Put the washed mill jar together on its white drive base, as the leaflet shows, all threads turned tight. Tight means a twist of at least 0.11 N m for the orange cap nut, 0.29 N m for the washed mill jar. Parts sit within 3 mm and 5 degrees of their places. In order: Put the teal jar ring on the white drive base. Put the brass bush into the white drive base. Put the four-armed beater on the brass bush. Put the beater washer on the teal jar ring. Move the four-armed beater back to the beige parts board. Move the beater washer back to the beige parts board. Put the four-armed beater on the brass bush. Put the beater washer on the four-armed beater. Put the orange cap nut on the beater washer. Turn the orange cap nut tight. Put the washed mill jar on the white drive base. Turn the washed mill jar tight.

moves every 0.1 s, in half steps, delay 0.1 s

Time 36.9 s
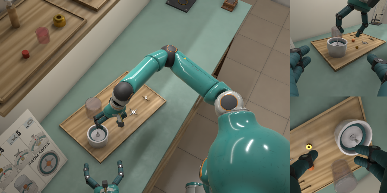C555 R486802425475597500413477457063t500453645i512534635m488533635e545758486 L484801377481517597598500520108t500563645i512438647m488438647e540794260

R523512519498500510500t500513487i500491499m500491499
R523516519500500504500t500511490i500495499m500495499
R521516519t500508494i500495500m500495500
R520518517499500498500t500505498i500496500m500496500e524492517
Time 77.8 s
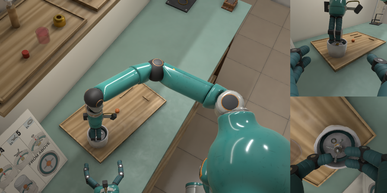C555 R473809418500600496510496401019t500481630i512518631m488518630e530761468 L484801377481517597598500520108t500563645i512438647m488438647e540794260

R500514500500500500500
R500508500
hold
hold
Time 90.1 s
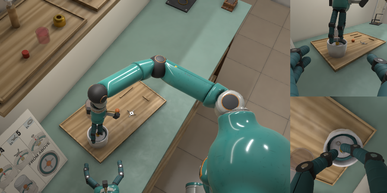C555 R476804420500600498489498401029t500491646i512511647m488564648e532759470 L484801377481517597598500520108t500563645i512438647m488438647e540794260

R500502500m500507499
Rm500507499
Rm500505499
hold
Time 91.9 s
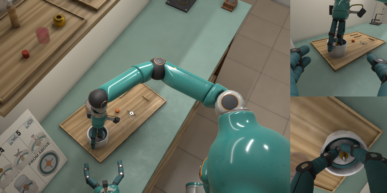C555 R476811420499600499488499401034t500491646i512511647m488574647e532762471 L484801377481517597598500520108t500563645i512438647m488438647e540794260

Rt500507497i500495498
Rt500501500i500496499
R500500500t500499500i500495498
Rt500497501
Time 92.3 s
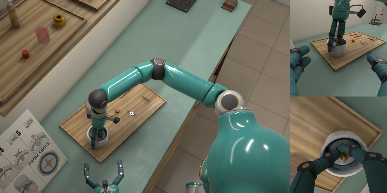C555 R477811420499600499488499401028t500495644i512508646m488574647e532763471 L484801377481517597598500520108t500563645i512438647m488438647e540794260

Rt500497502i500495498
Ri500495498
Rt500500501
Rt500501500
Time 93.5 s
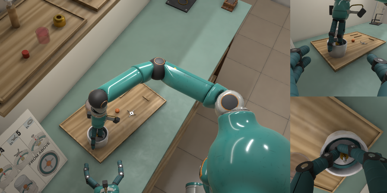C555 R477811420499600499488499401029t500494643i512506645m488574647e532762471 L484801377481517597598500520108t500563645i512438647m488438647e540794260

R500488500
R500486500
R500482500
R500480500
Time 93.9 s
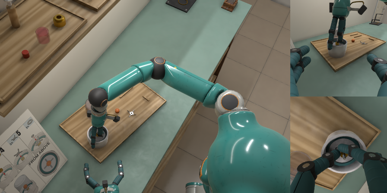C555 R477808420499600499488499401028t500495644i512507645m488574647e532761471 L484801377481517597598500520108t500563645i512438647m488438647e540794260

R500480500
R500488500e500488500
hold
hold
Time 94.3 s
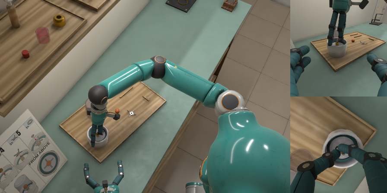C555 R477805420499600499488499401028t500495644i512507645m488574647e532759470 L484801377481517597598500520108t500563645i512438647m488438647e540794260

hold
R518494513
R540488529
R560492543
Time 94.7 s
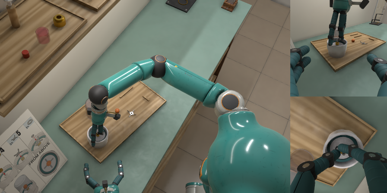C555 R478804421499600499488499401028t500495644i512507645m488574647e533759472 L484801377481517597598500520108t500563645i512438647m488438647e540794260

R573500550
R573516550501498497500
R566534545
R541556528
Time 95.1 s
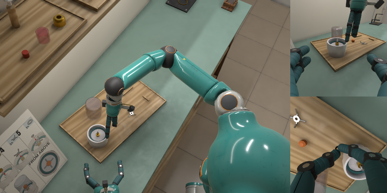C555 R492805431499600499489499401028t500495644i512507645m488574647e544758485 L485801377481517597598500520108t500563645i512438647m488438647e540794260

R518570513e520518517
R502564504
R500546500
R500530500
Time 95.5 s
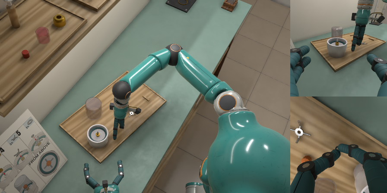C555 R498817435500600499489499401028t500495644i512507645m488574647e550761490 L484801377481517597598500520108t500563645i512438647m488438647e540794260

R500516500
R500508500
hold
hold
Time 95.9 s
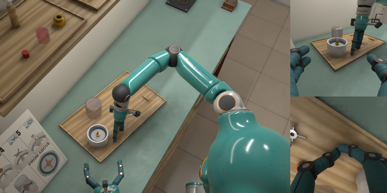C555 R498822435500600499489499401028t500495644i512507645m488574647e550763490 L484801377481517597598500520108t500563645i512438647m488438647e540794260

hold
Rt500497500i500502500
hold
hold
Rt500496500i500503500
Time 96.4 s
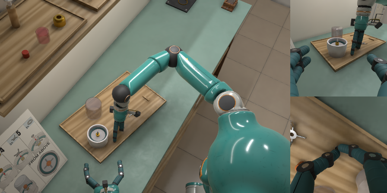C555 R498822435500600499489499401030t500493644i512508645m488574647e550764490 L484801377481517597598500520108t500563645i512438647m488438647e540794260

Rt500495501i500504501
Rt500495501i500504501
Rt500496501
hold
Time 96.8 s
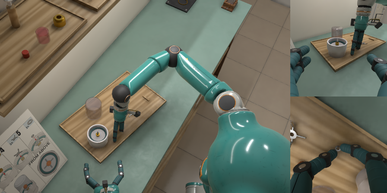C555 R498822435500600499489499401037t500488645i512511646m488574647e550763490 L484801377481517597598500520108t500563645i512438647m488438647e540794260

hold
R500488500t500481497i500523492m500492500
R502476504t500482491i500520485m500488500
R509476513t500484485i500516486
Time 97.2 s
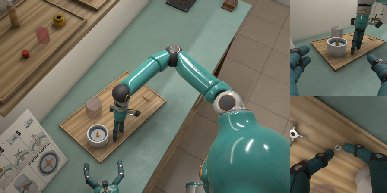C555 R498820435500600499489499401050t500478644i512521643m488569648e550763490 L484801377481517597598500520108t500563645i512438647m488438647e540794260

R516482528498502501500t500495487i500502491m500490499
R522490538t500500492i500493497m500490499
R525496545498502501500t500502497i500494499m500489499
R525498545498502501500i500495500m500488500
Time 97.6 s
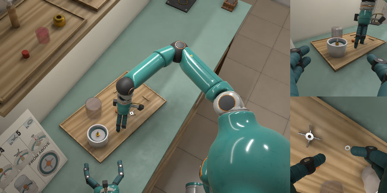C555 R502817443500600498488498401052t500470629i512525631m488554646e557759495 L484801377481517597598500520108t500563645i512438647m488438647e540794260

R525498545498504501500t500501500i500495500m500487496
R522498538t500502501i500495500m500487492
R519498533498502501500t500503501m500486486
R515498526t500504501m500488488
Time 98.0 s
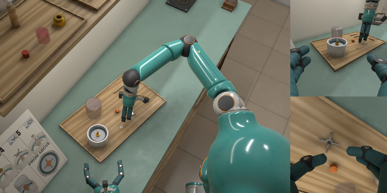C555 R506817450499600497486496401040t500472629i512520631m488539641e564756499 L484801377481517597598500520108t500563645i512438647m488438647e540794260

R513498520498502501500m500490492
Rt500506500m500490497
R502500504m500494499
Rt500503500m500495500
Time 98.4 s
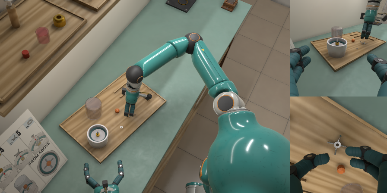C555 R509817454499600495485495401028t500477630i512519631m488525631e569754502 L484801377481517597598500520108t500563645i512438647m488438647e540794260

Rt500502500m500495500
Rt500500499i500498499m500497499
R500504500t500501500i500499500m500497500
R501520502t500502498i500497499m500498499
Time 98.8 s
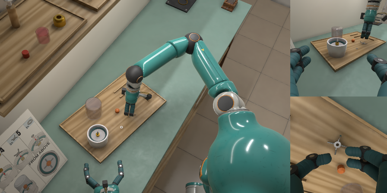C555 R508817454499600495485495401023t500479629i512518630m488520630e569754502 L484801377481517597598500520108t500563645i512438647m488438647e540794260

R501536502499500498500t500499500i500501500m500500501
R500538500t500500501m500499500
R500532500t500500501
R500522500
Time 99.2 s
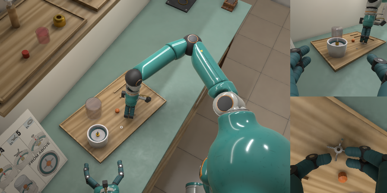C555 R509823454500600495485495401022t500479630i512519630m488519631e569756502 L484801377481517597598500520108t500563645i512438647m488438647e540794260

R500514500
R500508500
hold
hold
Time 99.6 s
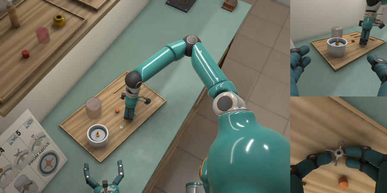C555 R509826454500600495485495401022t500480630i512519630m488519630e568758502 L484801377481517597598500520108t500563645i512438647m488438647e540794260

hold
Rt500505500i500495500m500495500
hold
Rt500505500m500495500
Rt500503500i500495500m500495500
Rt500503500i500495500m500495500
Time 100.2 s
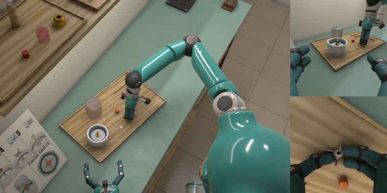C555 R509826454499600495485495401013t500485630i512515630m488515630e568758502 L484801377481517597598500520108t500563645i512438647m488438647e540794260

Rt500503500
Rt500499499i500500499m500500499
Rt500501498i500498498m500500499
Rt500503497i500497498m500498499
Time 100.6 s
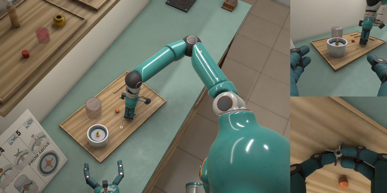C555 R509826454499600495485495401008t500486630i512512631m488510630e568758502 L484801377481517597598500520108t500563645i512438647m488438647e540794260

Rm500497499
R500498500t500505498i500495499m500497499
R500494500i500495498m500498499
R500488500i500494497
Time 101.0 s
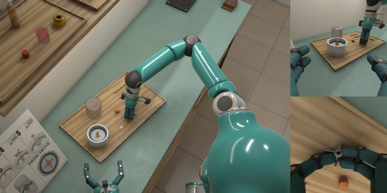C555 R509826454499600495485495401006t500487629i512513631m488508629e568758502 L484801377481517597598500520108t500563645i512438647m488438647e540794260

R500484500i500493497m500498500
R500486500i500493496
R502492499
hold
